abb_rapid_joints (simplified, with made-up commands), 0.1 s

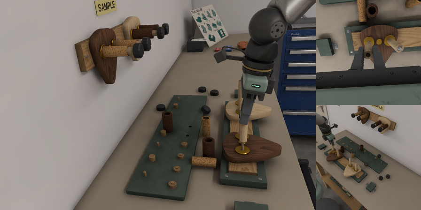R joints -21 2 2 129 -6 40 27, 400 142 154, 17 1 -99, 0 -100 -1, 18. Torso joints 533. Base. Camera 430 763 482, 27 -87 -42, -96 -26 -9
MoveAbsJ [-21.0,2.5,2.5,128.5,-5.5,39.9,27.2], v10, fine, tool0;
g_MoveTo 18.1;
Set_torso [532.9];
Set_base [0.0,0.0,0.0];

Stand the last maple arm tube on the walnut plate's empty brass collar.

MoveAbsJ [-21.1,4.8,2.5,130.3,-6.4,35.7,28.2], v200, fine, tool0;
g_MoveTo 0.1;
Set_base [0.0,-0.2,0.0];
